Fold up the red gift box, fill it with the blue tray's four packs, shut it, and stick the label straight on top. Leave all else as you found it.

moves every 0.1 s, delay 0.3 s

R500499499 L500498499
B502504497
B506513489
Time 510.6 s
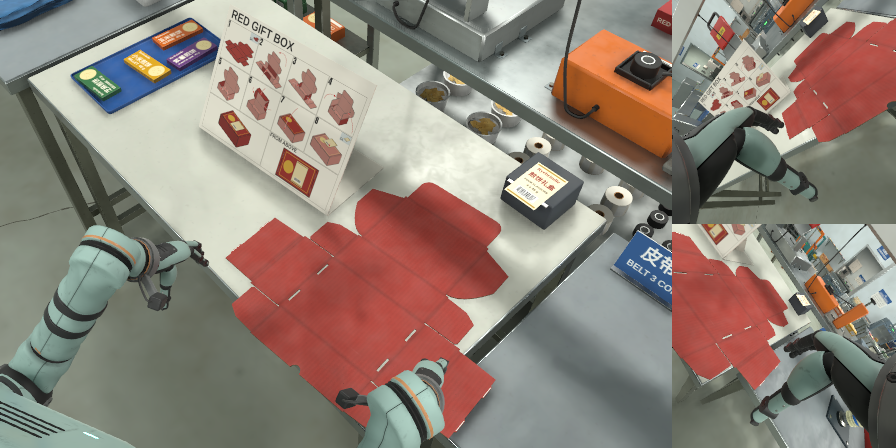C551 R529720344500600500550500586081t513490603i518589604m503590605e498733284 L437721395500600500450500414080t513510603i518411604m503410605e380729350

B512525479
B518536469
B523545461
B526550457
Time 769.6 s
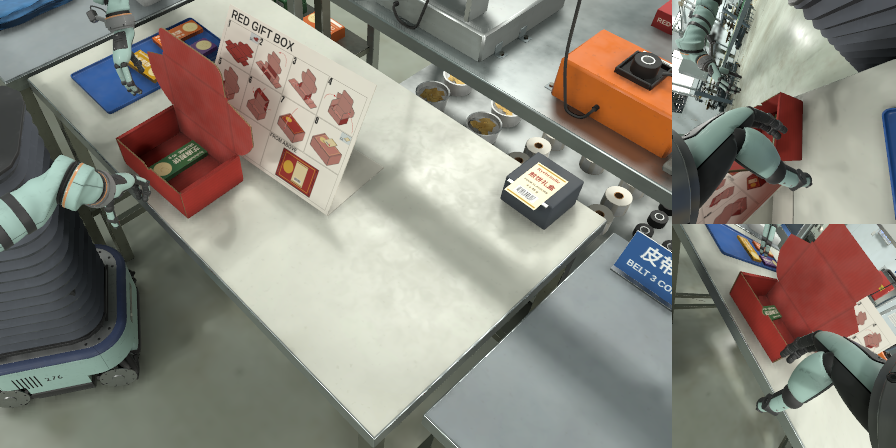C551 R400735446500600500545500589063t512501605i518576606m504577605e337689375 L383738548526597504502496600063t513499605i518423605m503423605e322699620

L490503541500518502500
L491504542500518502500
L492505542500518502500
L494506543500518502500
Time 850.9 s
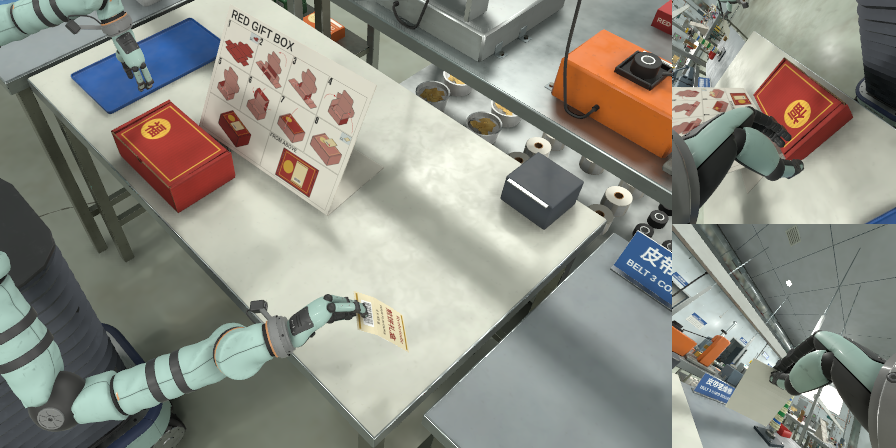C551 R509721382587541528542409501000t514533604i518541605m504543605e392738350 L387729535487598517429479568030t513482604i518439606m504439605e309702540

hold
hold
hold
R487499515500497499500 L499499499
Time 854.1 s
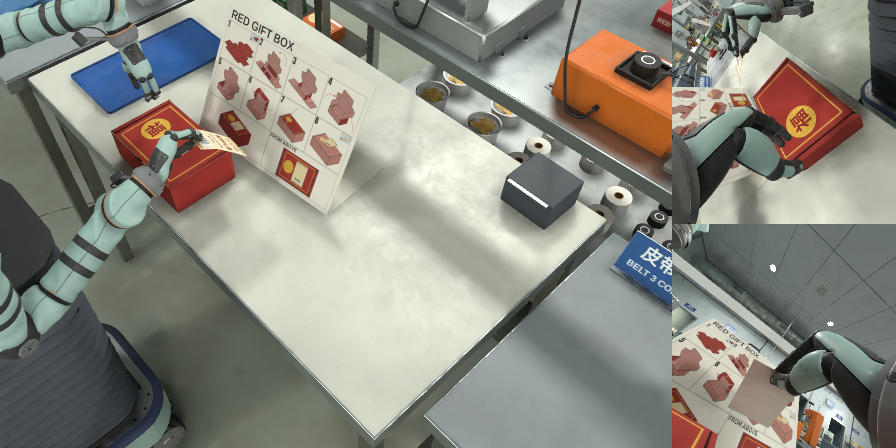C551 R427722483557535574530407521000t513532604i515540605m504542605e356750386 L391733529487598516428480566030t513482604i518439606m504439605e312704538

R468501528498494502500t502510497i500491497m500499500e513501508 L501499497
R480501516498496502500
hold
R499499499
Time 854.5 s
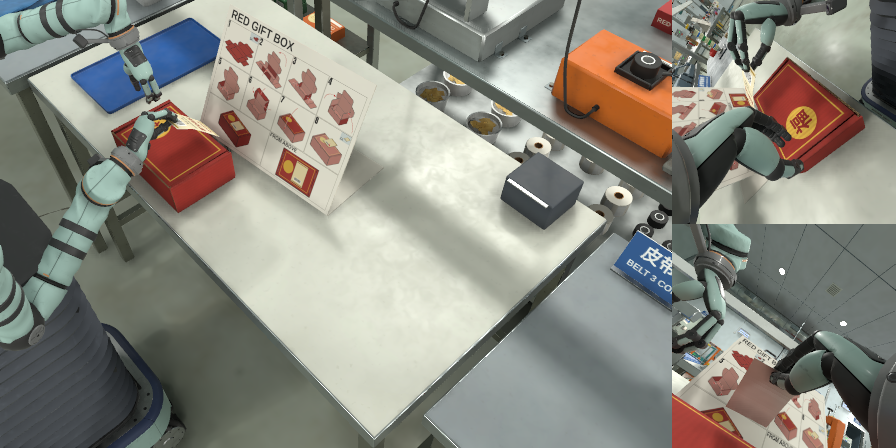C551 R412724497549539578531409527000t514533604i517541605m504543605e357750391 L391733528487598516428480566030t513482604i518439606m504439605e312705537

hold
R500498499
hold
Re511501498
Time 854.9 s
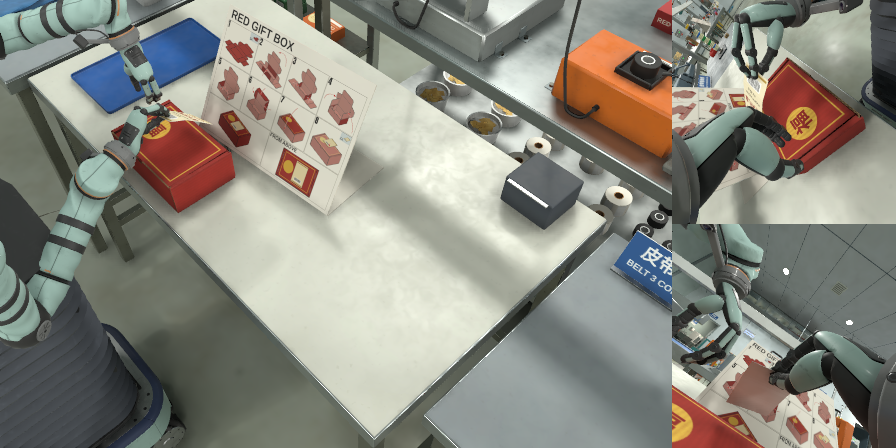C551 R408724500547541578531409529000t514532604i519539604m503543606e359750392 L392733528487598516428480566030t513482604i518439606m504439605e312705537

Re529502493
Ri497493497m500497499e543501490
Re550497491
Re553493494
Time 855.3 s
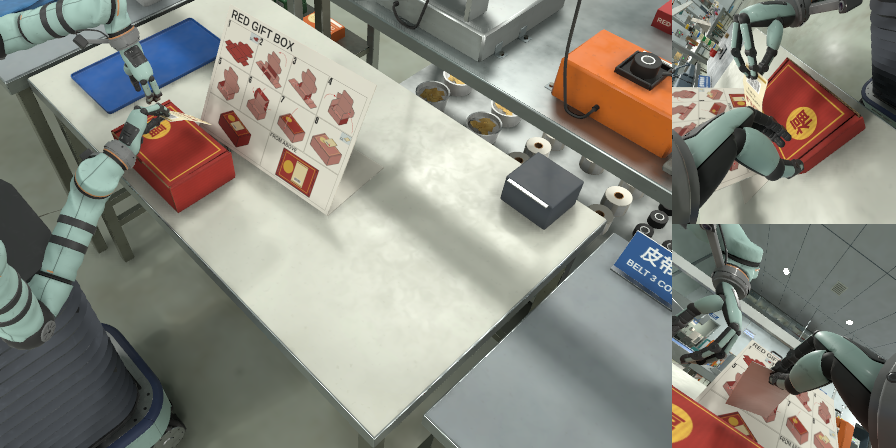C551 R408724500547541578531410529000t514532604i519539604m503543606e361750392 L392733528487598516428480566030t513482604i518439606m504439605e312705537

R500500499501500501500i499494497e547491497
R498506498504503503500e519496499
R496512496506506506500e494501500
R494515494506506506500e491502499
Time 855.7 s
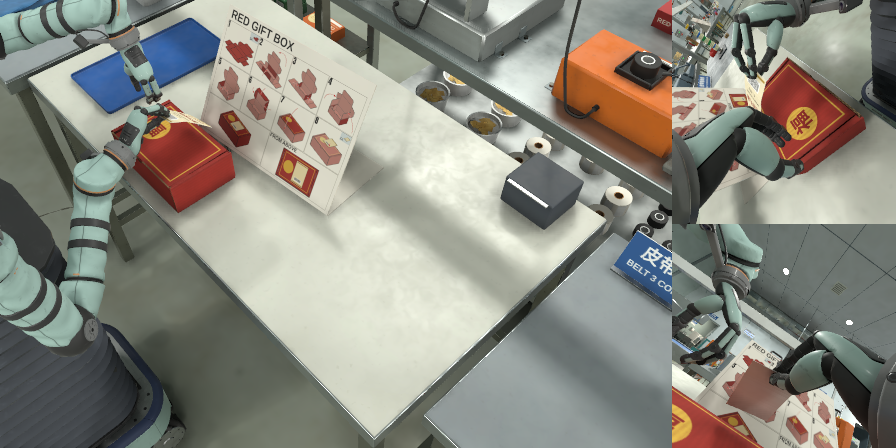C551 R409724500547541578531409529000t513532604i517540605m503543606e381749388 L392733528487598516428480566030t513482604i518439606m504439605e312705537

R492515493504504504500
R493514493502502502500
R493513493
R493511493
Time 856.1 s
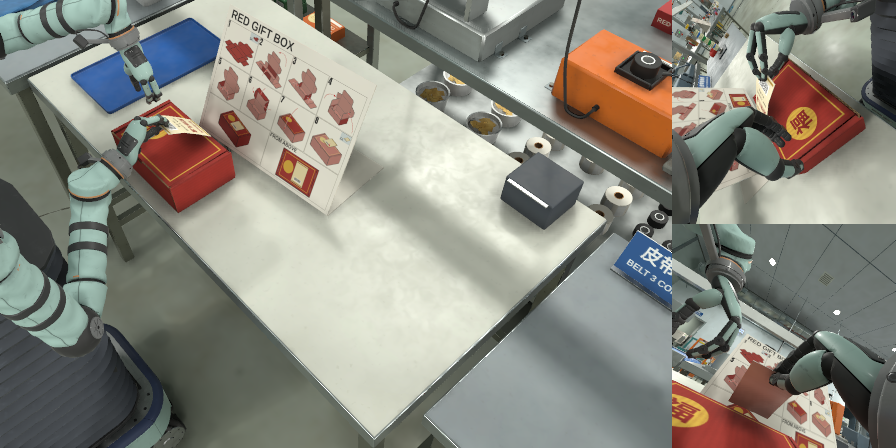C551 R407729498549539578539410520000t513532604i516539604m503542606e384749387 L392733528487598516428480566030t513482604i518439606m504439605e312705537

R493508493
R495504495i501495498
hold
hold
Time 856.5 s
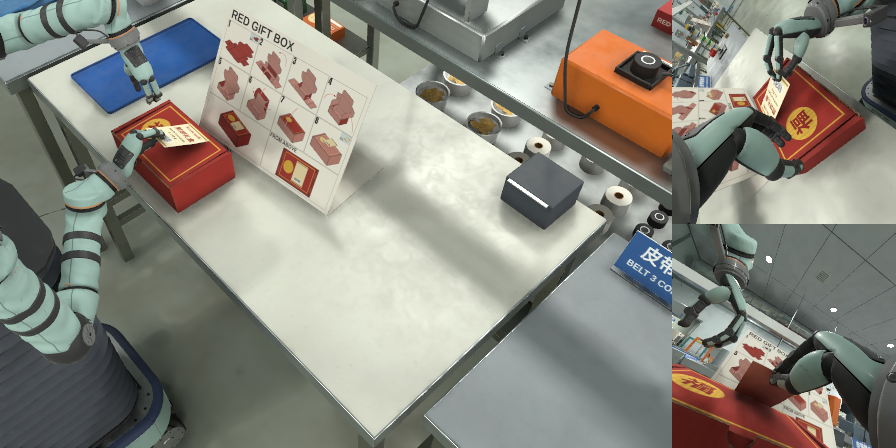C551 R404736495550538578541410517000t513532604i516539604m503542606e381749384 L392733528487598516428480566030t513482604i518439606m504439605e312705537

hold
hold
hold
R501499499
hold
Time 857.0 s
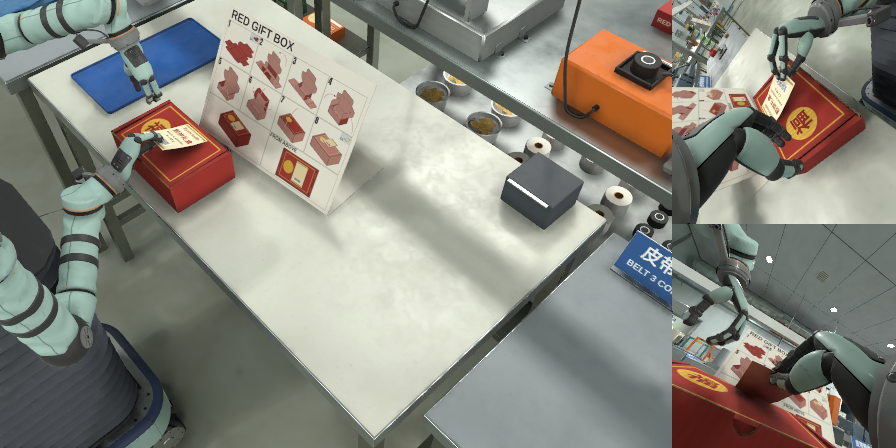C551 R403736495550538578541410518000t514532604i518539604m503543606e380749383 L392733528487598516428480566030t513482604i518439606m504439605e312705537

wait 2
R497503497498499502500 L513501488
R496507495496499505500 L527502476
R498506495494499509500 L533502472
R500504498491498512500 L533503472
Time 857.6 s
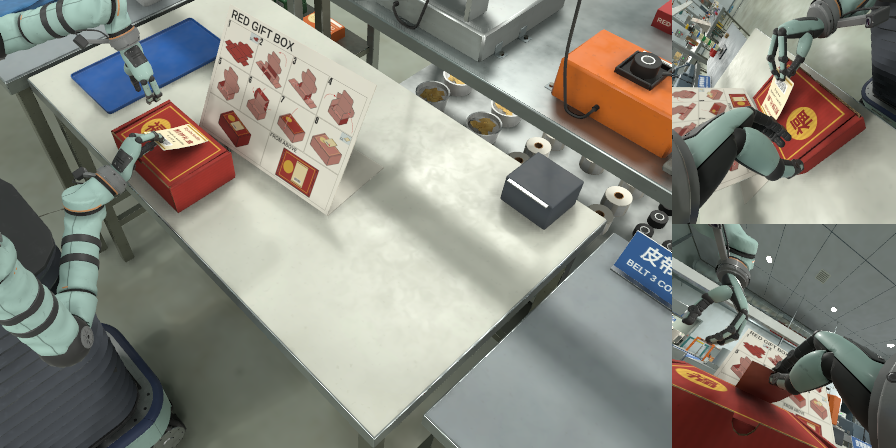C551 R404737495550538578541410518000t514532604i518539604m503543606e380749383 L392733528487598516428480566030t513482604i518439606m504439605e312705537

R501503500490498513500e498501503 L532502472
R501502501490498512500t501512496m500498498 L529504475
R500500500494499508500 L517512484
R499499499498499503500 L505520494
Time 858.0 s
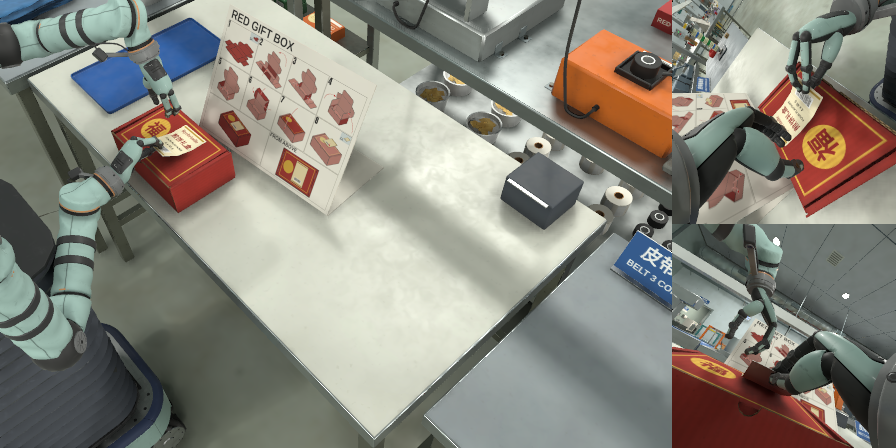C551 R403740493543551574551418527000t514532604i518539604m503543606e377750381 L405735517487598516428479566030t513482604i518439606m504439605e325704531

L499518499
R499498500 L498512499
L499506499
hold
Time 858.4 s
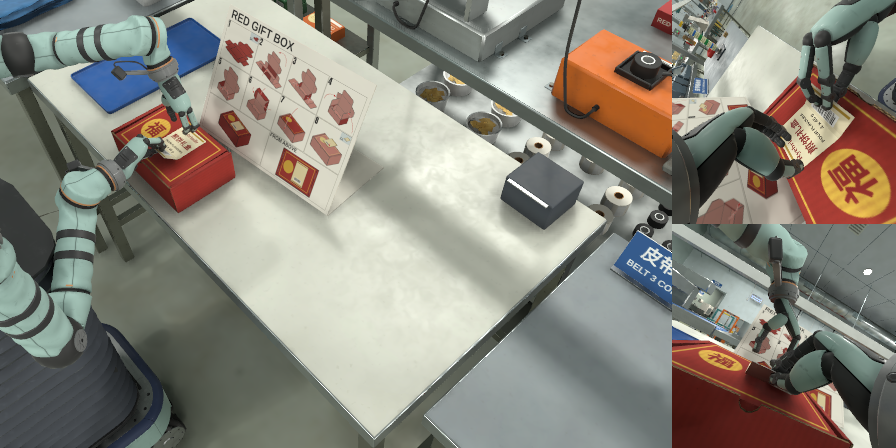C551 R403742494534563570560428535000t513532604i518540605m503543605e377750383 L413741511487598516428479566030t513482604i518439606m504439605e332705525

hold
L498502501
Rt501509497i499496499 Li501497500
Rt500503499i500499500m500499500
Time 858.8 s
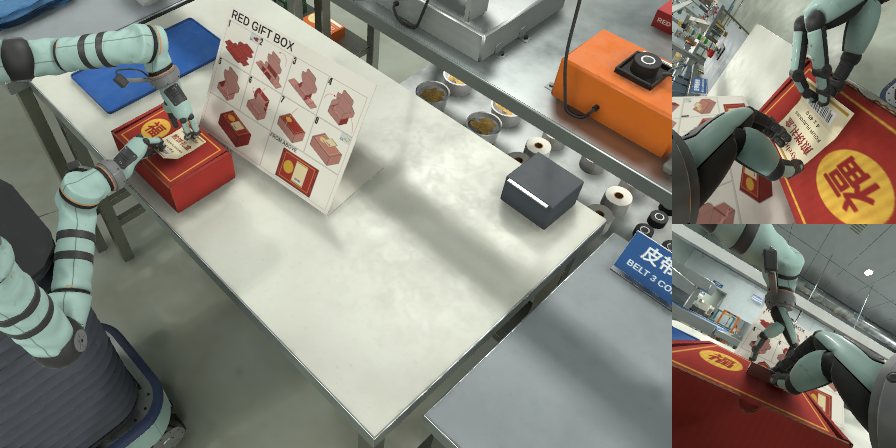C551 R403741494534563570560428535000t513532604i518540605m503543605e378750383 L413744510488598516428480566029t513482604i517441605m504440605e332707524

Rt500499500i500501500m500501500 Li501496500
Rt500498500m500501500 Li501496501
Rt500498500i500502501m500502500 Lm500499501
Rt500498500m500503500 Li501496502
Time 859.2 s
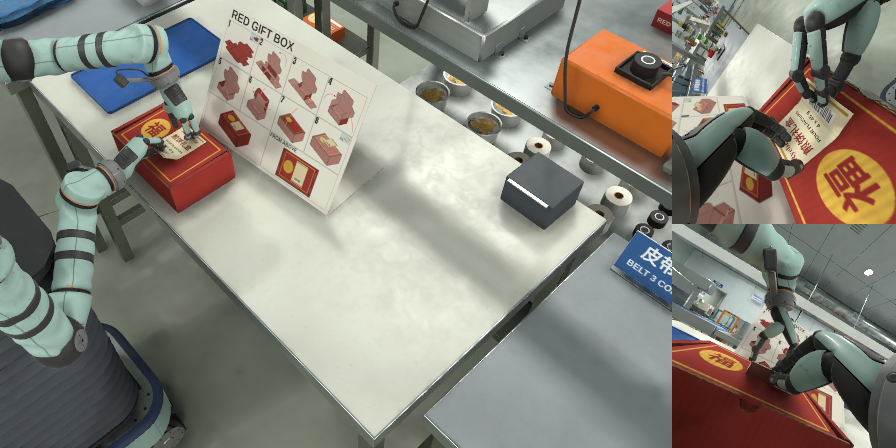C551 R403741494534563570560428535000t513532604i518541605m503543605e378750383 L413744510488598516428480566029t513482604i518441604m504440605e332707524

Rt500495500i500509501m500506500
Rt500491500i500511500m500508500 Li501495501
Rt501491500i500513501 Li501495501
Rt501493499i500508500 L498502500501500501500
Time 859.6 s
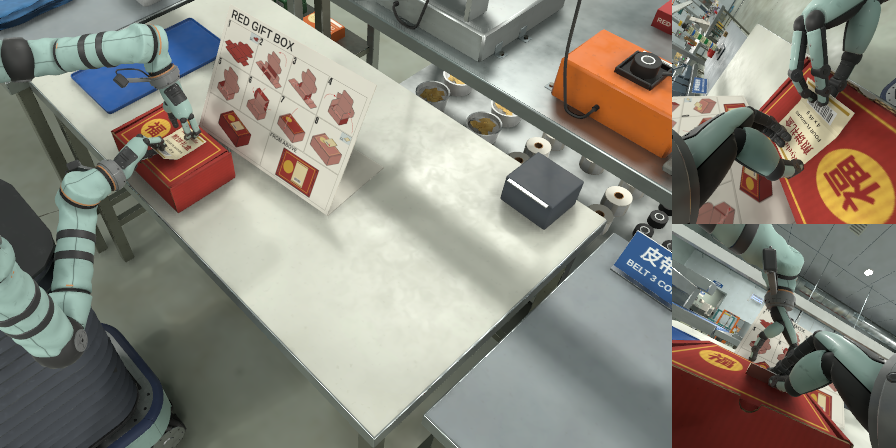C551 R403741494534563570560428535001t513529604i518541605m503546605e378750383 L413744510488598516427480566029t513482604i518441605m504440605e332707524

Li501494501
Lm499499500
Li500494501
R496498497
